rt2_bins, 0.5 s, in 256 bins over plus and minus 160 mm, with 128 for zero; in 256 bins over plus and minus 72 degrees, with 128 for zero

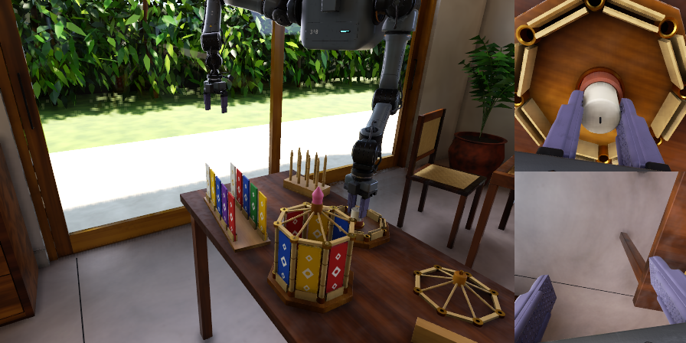R 310 -435 303, 0 0 -100, 0 100 0, 94. L 415 311 70, 0 0 -100, 26 97 0, 34. Base. Camera 1378 626 600, -74 -56 -38, -61 79 1

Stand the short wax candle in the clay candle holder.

0 128 128 128 128 128 128 0 128 129 124 128 128 128 124 128 128 128
